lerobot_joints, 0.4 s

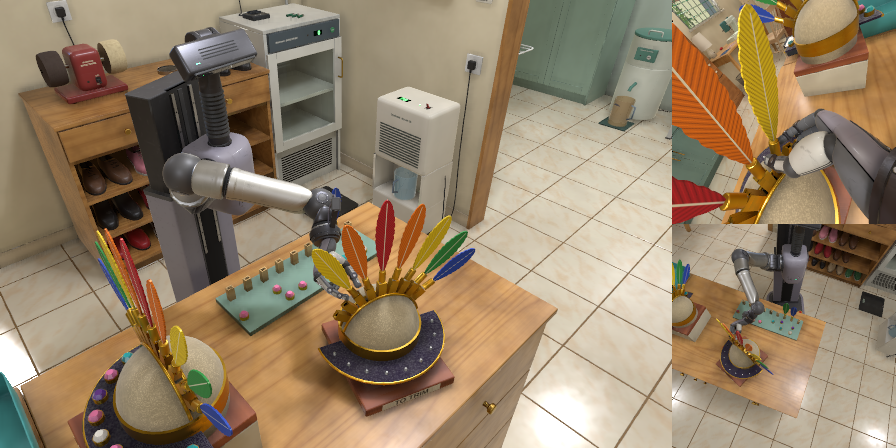R joints 146 39 28 91 69 71 13, 620 -359 189, 91 -22 -35, -35 -85 -39, 11, tips 13 23 105, 13 56 105, 6 37 57, -8 35 51. Torso joints 530. Base. Camera 892 -985 839, -35 73 -58, 90 43 -1
{"j1.pos": 145.8, "j2.pos": 38.7, "j3.pos": 28.2, "j4.pos": 90.9, "j5.pos": 69.3, "j6.pos": 70.7, "j7.pos": 13.3, "grip.pos": 14, "thumb_x.pos": 13.1, "thumb_y.pos": 23.1, "thumb_z.pos": 104.7, "index_x.pos": 12.6, "index_y.pos": 56.0, "index_z.pos": 105.2, "middle_x.pos": 5.8, "middle_y.pos": 37.2, "middle_z.pos": 57.2, "ring_x.pos": -8.1, "ring_y.pos": 34.5, "ring_z.pos": 50.8, "t1.pos": 529.6, "forward.pos": 0.0, "left.pos": 0.0, "turn_left.pos": 0.0}

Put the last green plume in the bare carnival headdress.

{"j1.pos": 149.6, "j2.pos": 40.2, "j3.pos": 27.4, "j4.pos": 95.8, "j5.pos": 69.1, "j6.pos": 72.8, "j7.pos": 14.3, "grip.pos": 12, "thumb_x.pos": 12.9, "thumb_y.pos": 23.6, "thumb_z.pos": 104.6, "index_x.pos": 11.8, "index_y.pos": 55.4, "index_z.pos": 105.4, "middle_x.pos": 4.8, "middle_y.pos": 36.2, "middle_z.pos": 61.1, "ring_x.pos": -8.1, "ring_y.pos": 33.8, "ring_z.pos": 54.1, "t1.pos": 529.7, "forward.pos": 0.0, "left.pos": 0.0, "turn_left.pos": 0.0}
